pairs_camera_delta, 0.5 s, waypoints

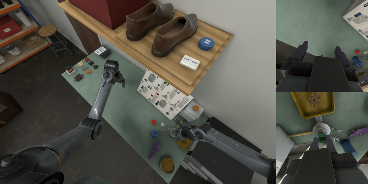R 299 309 834, -13 32 94, -67 67 -32, 28. L -157 -65 838, 0 44 90, 93 33 -16, 94. Base. Camera 934, 0 -44 -90

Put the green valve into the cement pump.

R: position x=+0 y=+2 z=+6 rotation rx=+0.1 ry=+0.1 rz=+0.0 grip=-11 | L: position x=+0 y=+0 z=+0 | base forward=+0 left=+0 turn_left=+0.0
